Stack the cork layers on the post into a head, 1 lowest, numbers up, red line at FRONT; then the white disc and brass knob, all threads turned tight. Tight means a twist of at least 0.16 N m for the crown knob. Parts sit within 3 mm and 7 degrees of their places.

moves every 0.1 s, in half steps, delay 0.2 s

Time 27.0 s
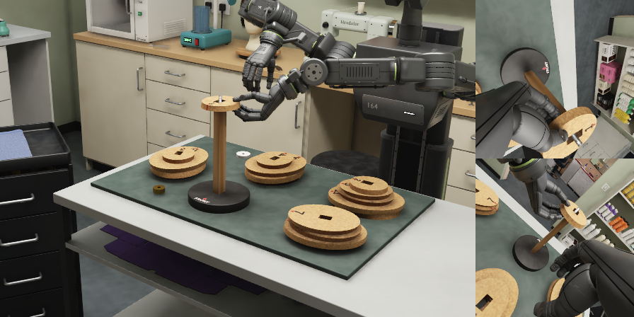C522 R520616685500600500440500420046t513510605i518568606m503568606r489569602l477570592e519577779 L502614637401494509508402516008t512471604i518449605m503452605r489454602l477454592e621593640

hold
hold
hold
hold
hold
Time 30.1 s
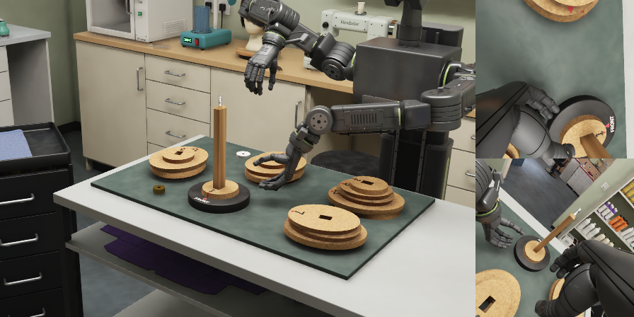C522 R523617683500600500437500422042t513512604i517567606m503566606r489567602l477569592e520575775 L523656634404528507473405514045t512490604i518432605m503432605r489432602l477430592e632612630

R627544421501536498500e555420348 L656428458505494515500
R636548415502540497500e571430330 L659428458505494515500
R640550413502540497500e601432323 L659426458505494515500
R642552412502542497500e620448323 L658426459506494513500
R642552412501542498500e629472328 L656426461508494514500
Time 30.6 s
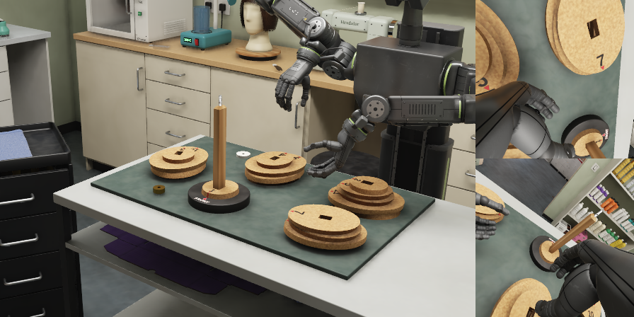C522 R550626666502600502419503442042t513512604i517567606m503566606r489567602l477569592e531559747 L557641624402518502482402509045t512490604i518432605m503432605r489432602l477430592e665606621

R642550412499542497500e625500338 L655426460507494516500
R637550416499540497500e610530347 L655428460505494515500
R633548420500538496500e593556360 L653426459505494515500
R612542433499532497500e582556388 L653428459505494515500
R588534449498526496500e577544418 L649428461505494515500
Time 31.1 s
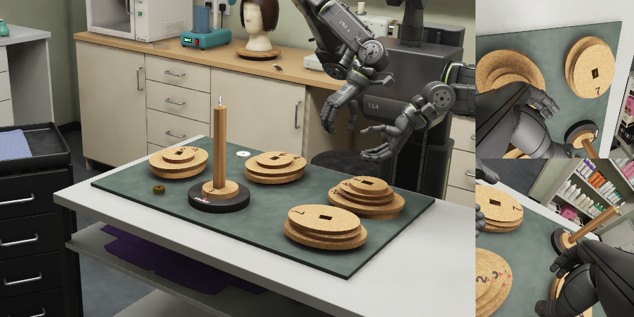C522 R575635650504600502406505465042t513512604i517567606m503566606r489567602l477569592e555559715 L585628616400510499490401505045t512490604i518432605m503432605r489432602l477430592e699606627

R560522469498516496500e559526452 L640432465506496513500
R534512483498510499500 L624438471504496512500
L594452478504498509500
L566466485
L537480490501498506500
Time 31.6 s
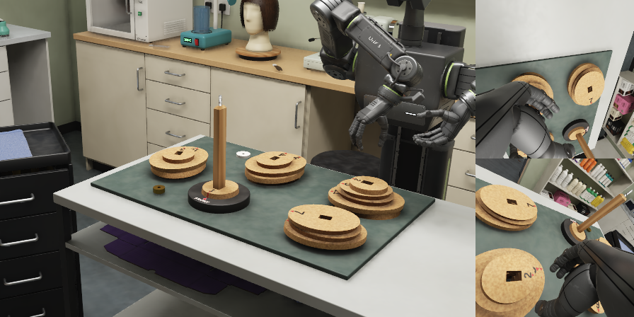C522 R588640642505600502403506477042t513512604i517567606m503566606r489567602l477569592e566565704 L613615609400501496499400500045t512490604i518432605m503432605r489432602l477430592e720609641

L518488497
hold
L502496504500500500500
hold
hold
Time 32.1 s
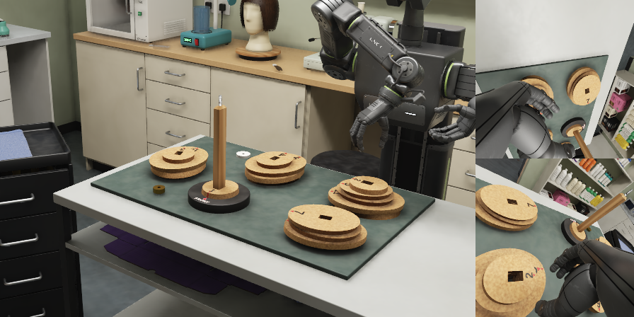C522 R587640642506600501403506477042t513512604i517567606m503566606r489567602l477569592e566565704 L616613607400500495500400500045t512490604i518432605m503432605r489432602l477430592e723610643

hold
hold
R500498504 L497498505
R497498505 L494498506
hold
R497500505
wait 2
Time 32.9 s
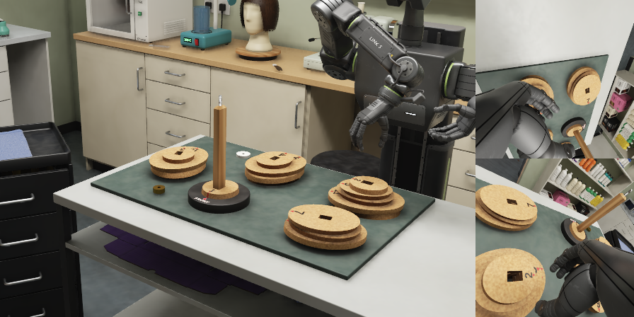C522 R587640642506600501403506477042t513512604i517567606m503566606r489567602l477569592e566565704 L615613608400500495500400500045t512490604i518432605m503432605r489432602l477430592e723610643

hold
R495506497
R489518491
R478536475e483540475
R468554464e475560465
R464570456e472574459
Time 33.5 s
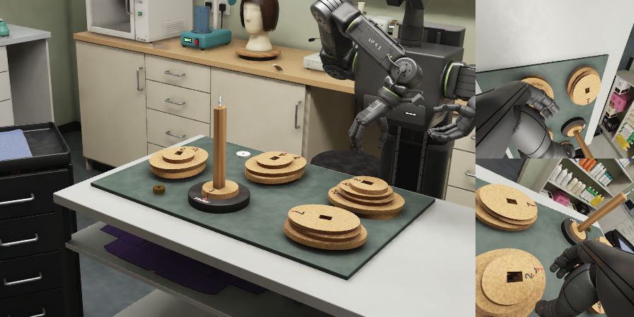C522 R586642641506600501403506477042t513512604i517567606m503566606r489567602l477569592e565567703 L615613608400500495500400500045t512490604i518432605m503432605r489432602l477430592e723610643

R462576455e473580460
R470574465e479574466
R478566475e484566473
R489552488
R495538497
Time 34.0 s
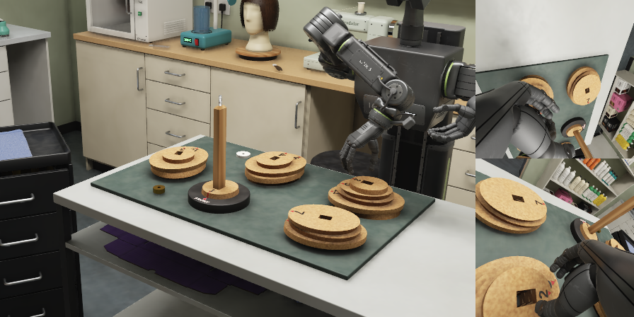C522 R580655633506600502403506477042t513512604i517567606m503566606r489567602l477569592e560581695 L615613608400500495500400500045t512490604i518432605m503432605r489432602l477430592e723610643

R497522501
R499512502
hold
hold
hold
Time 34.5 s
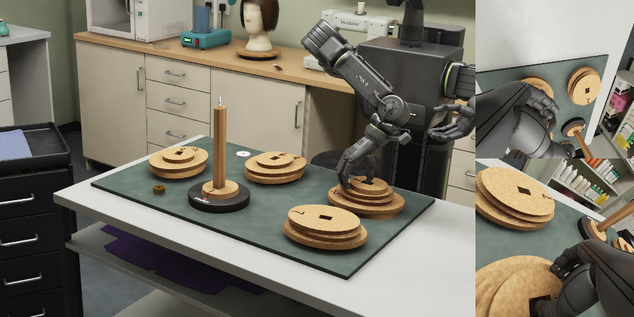C522 R579662631506600501403506477042t513512604i517567606m503566606r489567602l477569592e560585694 L615613608400500495500400500045t512490604i518432605m503432605r489432602l477430592e723610643

Rt500505500i500495500m500495500r500495500l500495500 L499498502
hold
Rt500505500i500495500m500494500r500495500l500495500
Rt500504500i500494500m500494500r500495500l500495500
Rt500504500i500494500m500494500r500495500l500494500
Ri500493500m500494500r500495500
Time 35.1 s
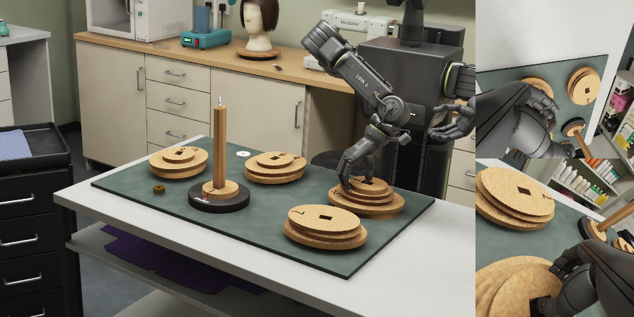C522 R578662631505600501403505477032t513517604i517563606m503560606r489561602l476563592e560585694 L615613608400500495500400500045t512490604i518432605m503432605r489432602l477430592e723610643

Rt500504500i500493500m500494500r500495500l501495500
Rt500499500i500493499m500499499r500495500l501495500
Rt500501500i500497499m500498499r500494500l500494500
Rt500508499i500496499m500498499r500495500l500495500
Rt501515497i500495499m500496499
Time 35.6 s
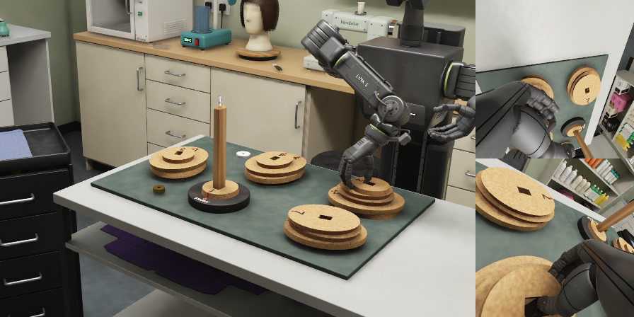C522 R578662631505600501403506477026t513517605i518556606m503555605r489553602l477555592e560585694 L615613608400500495500400500045t512490604i518432605m503432605r489432602l477430592e723610643

R500496504t501517496i500493498m501496499
R498486503500498500500i500492498m501495498
R490472501501494498500t501515496i500490497m501493498r500498500l500498500
R474452496501482498500m500493498e468486520 L495500504500502500500
R453436492498470499500e446486530 L490504505497506501500
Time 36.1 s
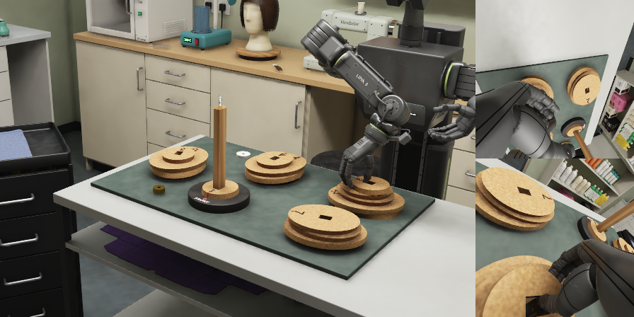C522 R578660631506600502403506476023t513520604i518557606m504555606r489550602l477551592e559584694 L615613607400500495500400500045t512490604i518432605m503432605r489432602l477430592e723610643

R425424484498452499500e424484547 L470516507497516501500
R402420479498436499500e412484558 L444528507496528502500
R388420475500428500500e409490566 L412546509496544502500
R387422474499426502500 L383558509495558504500
R401434478499434502500 L362570513494570506500
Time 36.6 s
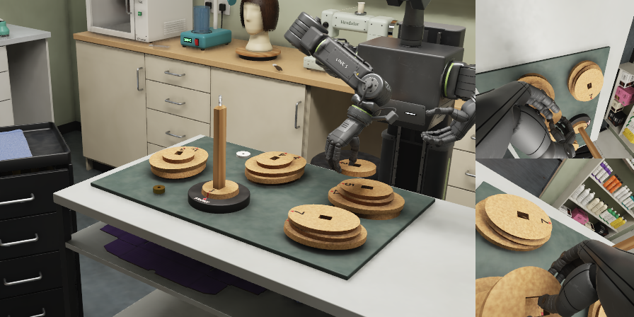C522 R564646628506600504416507446023t513520604i518556605m503555606r489549602l477550592e545581704 L608617609400499509501400501045t512490604i518432605m503432605r489432602l477430592e717609638

R421448483499448502500 L352576514496576507500
R449466491499466502500 L350578517495576508500
R472480496497480501500 L356574519497572508500
L378562518497562508500
R496494502 L402548517499548506500
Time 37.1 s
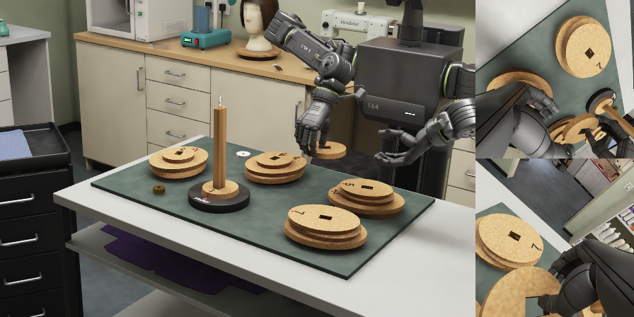C522 R549637623504600505440506421023t513520604i518556605m503555606r489549602l477550592e535582711 L578633612420496559507400502045t512490604i518432605m503432605r489432602l477430592e686614623

L435530514500532504500
R501496503500500500500 L463516510
L484506507499506502500
hold
hold
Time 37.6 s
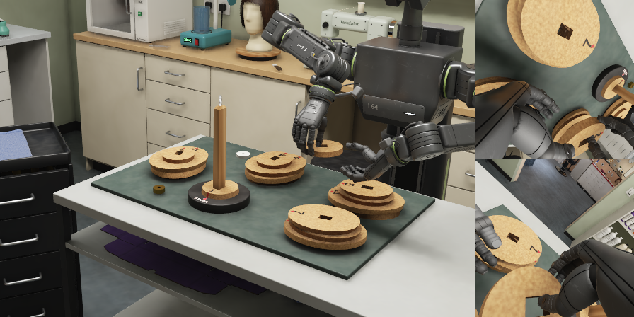C522 R549636623504600505440506420023t513520604i518556605m503555606r489549602l477550592e534582712 L567639614432494573509400501045t512490604i518432605m503432605r489432602l477430592e666618621

hold
hold
L496498510499500497500t500494500i500505500m500505500r500505500l500505500
L491496518
L483494532499500494500i500505500m500505500r500505500l500505500
Rt502516496i499491498m500493497 L475492541499500494500t500496500i500506500m500505500r500506500l500505500e481488500
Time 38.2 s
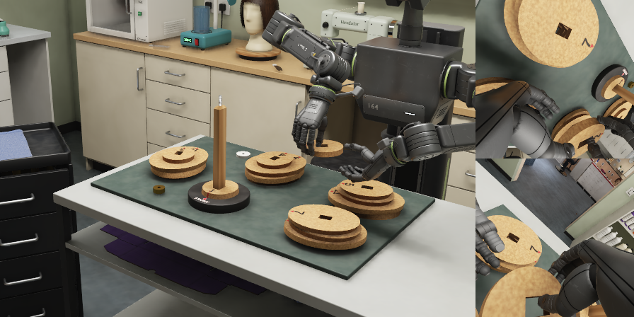C522 R549636623504600505440506420023t513520604i518556605m503555606r489549602l477550592e534582712 L566638615432495573509400502036t513485604i518436606m503436605r489436603l477434592e665618621

L472494541500500496500t500496500i500506500m500505500r500506500l500505500e483486501
L475494536i500506500m500505500r500506500l500505500e483490501
L482496524t500496500i500506500m500505500r500506500l500505500
Lt500496500i500506500m500505500r500506500l500505500
Lt500496500i500506500m500505500r500506500l500505500
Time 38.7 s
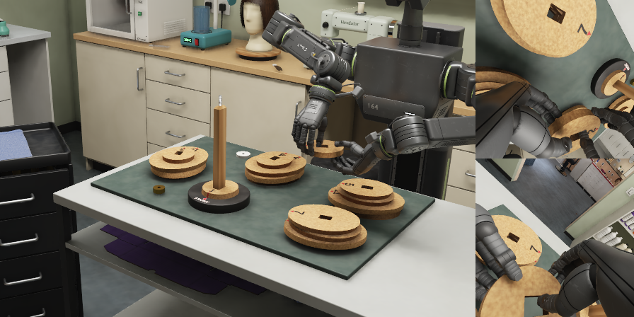C522 R548636623504600505440506420023t514520605i518556606m503554605r489549602l477550592e534582712 L562638621432497573506400501025t513481604i518443606m503442605r489443603l477441592e663616621

Lt500496500i500506500m500505500r500506500l500505500
Lt500496500i500506500m500505500r500506500l500505500
Lt500496500i500501500m500505500r500506500l500505500
Lt500496500m500506500r500506499l500505500
Lt500495500m500506500r500505499l500505500
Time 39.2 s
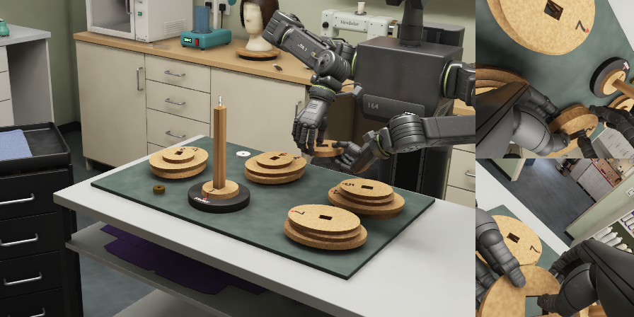C522 R549636623504600505440506420023t514520605i518556606m503554605r489549602l477550592e534582712 L561638622432497573506400501012t513475604i518450606m503450606r489453603l477448592e663616621

Lt499500500m500506500r501501499l500505500
Lt500494499i500505499m500501499r501502499l500505500
Lt501488496i500508498m500502498
Rt500511497i499494498m501495498 Lt502483494i500509497m501502497r500501500
Lm501504498
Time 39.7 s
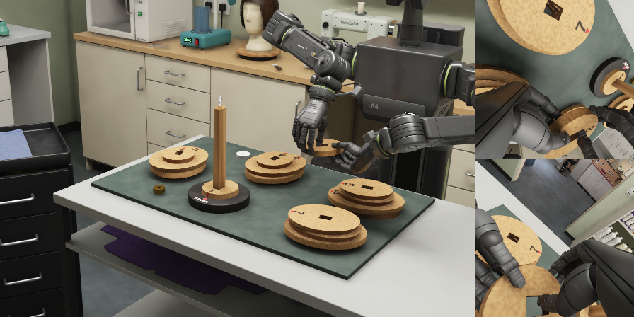C522 R549636623504600505440506420023t514520605i518556606m503554605r489549602l477550592e534582712 L561638622432497573506400501009t513474605i518451606m503453606r490455602l476455592e663616621

Li499509497m501505498r500502499l500501500
Rt500508498i500495499m500496498 Lm500506498r500503499
Rt500503500i500498500m500499500 Lt501485496
R500496504t500499500i500501500m500501500r500501500l500501500
R501496503t500499500i500501500m500501500r500502500l500502500
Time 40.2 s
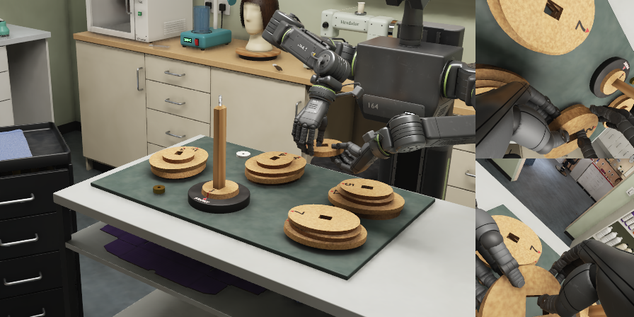C522 R549636623504600505440506420024t514519604i517557606m503555605r489549602l477550592e534582712 L561638622432497573506400501008t513473604i518452606m504453606r489455602l476457592e663616621

R502498504t500498500i500502500m500502500r500503500l500503500
R503500502t500498500i500503500m500502500r500503500l500503500
R506500501t500495500i500506500m500507500r500507500l500507500
R506492501t500493500i500508500m500510500r500511500l500511501
R506484501t499495500r500515500l500511500
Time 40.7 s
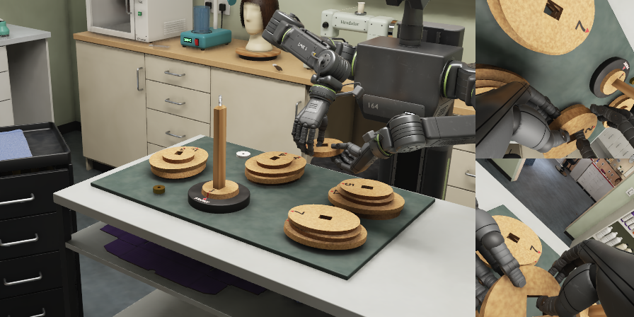C522 R549636623504600505440506420034t514515604i517562606m503560606r489554602l477556592e534582712 L561638622432497573506400501008t514473605i518451606m503453606r489455602l476457592e663616621

R502472504t499498500r500510500l500511500
R495464508r500506500 Lt500485495
R477464526500504500500
R457470546500506500500e476482542 L500498504
R433484574499510502500 L494492506500498500500
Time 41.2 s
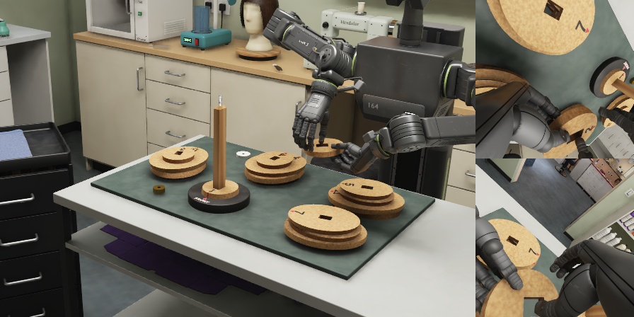C522 R548631625503600505440506421043t513512604i517567606m503567606r489567602l477568592e534580713 L561638622432497573506400501008t514473605i518451606m503453606r489455602l476457592e663616621

R412498596496514502500 L487484509500494500500
R396510614496516502500 L472462515500484500500
R388518623496518502500e433508618 L453440522500474500500
R383522627498518503500e440514623 L432412530499462502500
R382522629498518503500e448522625 L414394536499452502500
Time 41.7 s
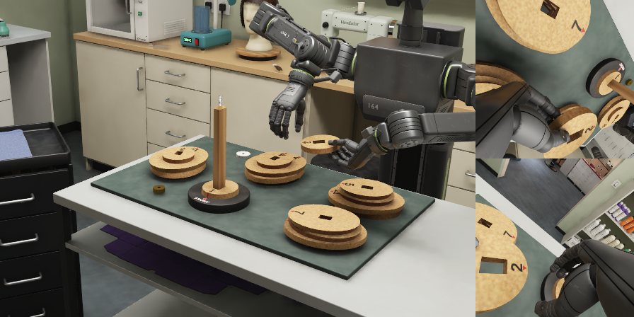C522 R529631644502600501432503427043t513512604i517567606m503567606r489567602l477569592e523578731 L556632623425497566506400502008t514473605i518451606m503453606r489455602l476457592e662614621

R382522629498520503500e455530628 L405380539499446502500
R382522629498520503500e463540628 L395378543500442504500t499485495
R383524630498520503500e472546624 L386390547500440504500
R384524628500518504500e480550622 L377408550500440504500
R384524625500518504500e489552616 L366436553498440503500
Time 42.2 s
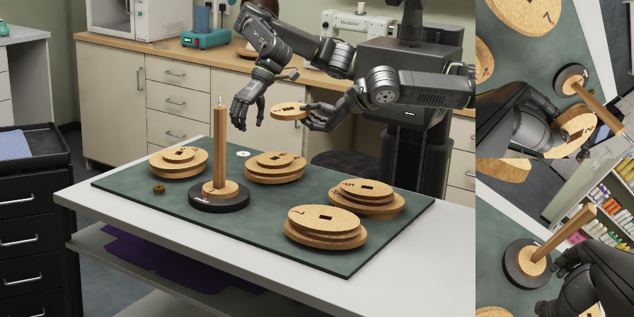C522 R507635667500600499424500435043t513512604i517567606m503567606r489567602l477569592e513584758 L537612629408496538506400505008t513473605i518451606m503453606r489455602l476457592e653596624

R380524621500518504500e495554606 L358460553498442503500
R373526612498520503500e500554590 L365478550498446503500
R371526601498518503500e502556572 L381488543498454503500
R375524582500518504500e501550548 L414492531498466503500
R388520567500516504500 L445494520498476503500
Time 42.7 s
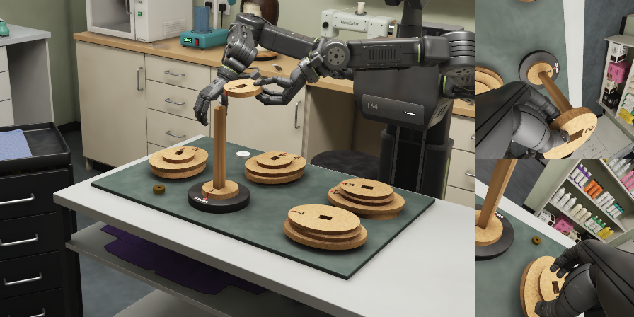C522 R478641692498600498416497447043t513512604i517567606m503567606r489567602l477569592e512595779 L507603638400495499505400508008t513473605i518451606m503453606r489455602l476457592e628578643

R414516547500512504500 L475496510
R440510531500508504500
R468504518
hold
R496498502
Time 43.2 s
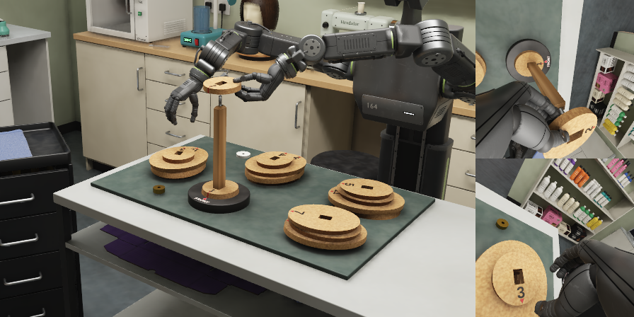C522 R463644699496600498412495452043t513512604i517567606m503567606r489567602l477569592e512601783 L502603640401494491505401509008t513473605i518451606m503453606r489455602l476457592e620576651

hold
hold
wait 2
Lt499484494i500510496r500501500
R504498500 L504500500
R506498499 L507500497
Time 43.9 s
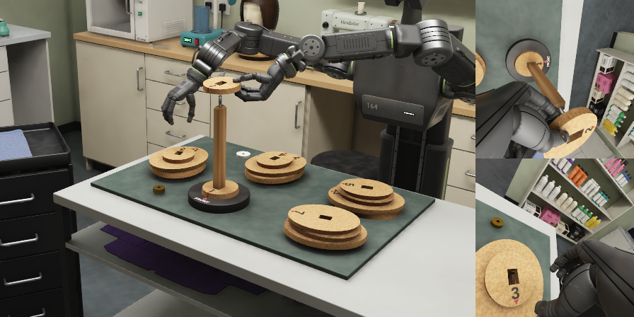C522 R463644699496600498412495453043t513512604i517567606m503567606r489567602l477569592e512601783 L502603640401494491505401509008t513473605i518452606m503453606r489455603l476457592e620576651

R508496498
hold
hold
hold
R502498501
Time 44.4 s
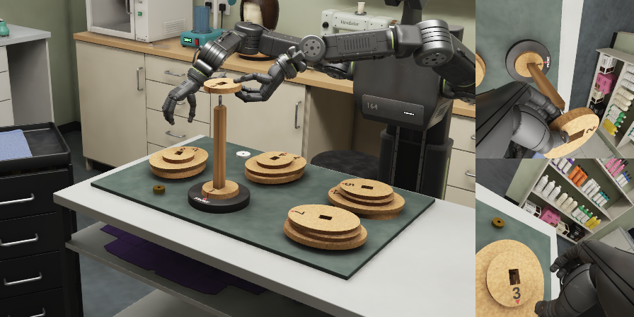C522 R463644699496600498412495453043t513512604i517567606m503567606r489567602l477569592e512601783 L502603639401494491505401509008t513473605i519452605m503453606r489455603l476457592e621576650

Rt500499500i500501500m500499499
Rt500494501i499507501m500488494r501495498l501498500 Li498508497r501503499
Rt500486501i497515500m501475480r501477487l503484497
Rt500481499i496519498m502472465r502468471l505467484
Rt500484498i496515497m502482467r502473460l505466466
Rm501493479r501488468l503480462
Ri499503499m500500490r501498483l501496474
Rm500500495r500500495l499502489
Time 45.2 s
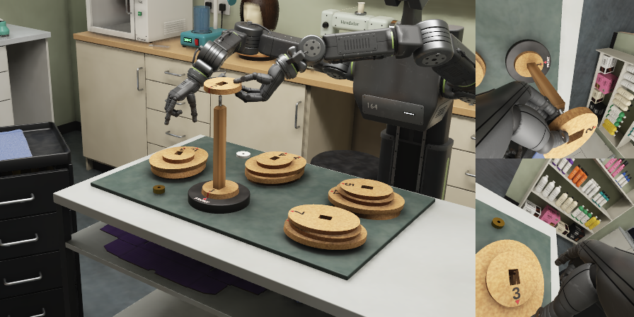C522 R463644699496600498412495453057t513492604i513587604m505537570r491533568l482533569e512601783 L502603639401494491505401509008t513473604i517452606m503453606r489455603l476457592e621576650

Rr500500498l500501497
Rt500499500r500500497
Le496520488
Le497534479
Le496544472
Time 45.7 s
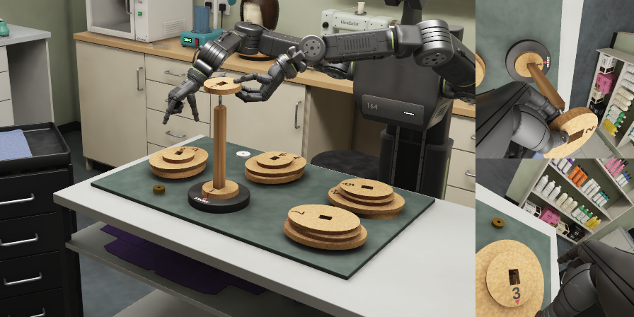C522 R463644699496600498412495453061t512489603i513589604m505537563r492533556l482533551e512601783 L502603639401494491505401509008t513473604i517452606m503453606r489455603l476457592e621577650

L504498500500500500500e496542476
Le496532483
hold
hold
hold
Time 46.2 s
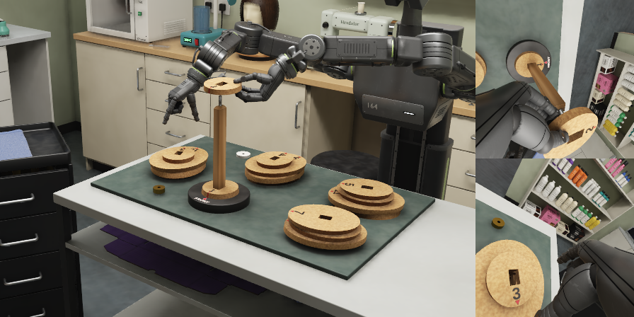C522 R463644699496600498412495453061t512489603i513589604m505537563r492533556l482533550e512601783 L502603639401495491505400509008t513473604i517452606m503453606r489455603l476457592e621583646

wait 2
R506500499t500503501i500495501 L504504500
R507504497t500509501i500488501 L504510500499498502500
R508508495t500513501i500484501 L503522502499496502500
R509514494t500512500i500486500 L502532504499496502500
R511520490t500511500i500493500 L502542504497494501500
